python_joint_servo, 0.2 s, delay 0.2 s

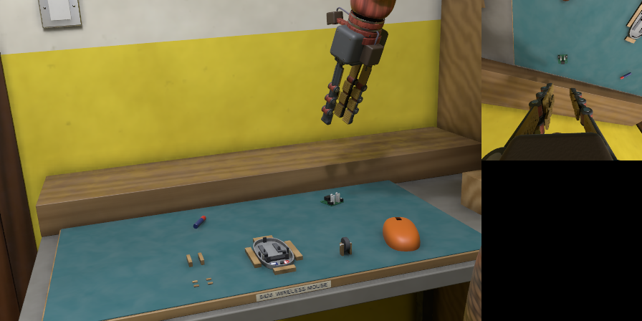R joints 6 4 31 102 16 21 151, 638 -32 213, 41 6 -91, -16 99 -1, 34. Torso joints 263. Camera -240 569 429, 88 -39 -28, -42 -91 -7
arm.servo_j([0.100, 0.069, 0.535, 1.772, 0.284, 0.363, 2.637])
arm.gripper.move(0.034)
torso.move(0.263)

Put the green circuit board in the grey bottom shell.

arm.servo_j([0.100, 0.075, 0.538, 1.772, 0.291, 0.355, 2.630])
torso.move(0.240)
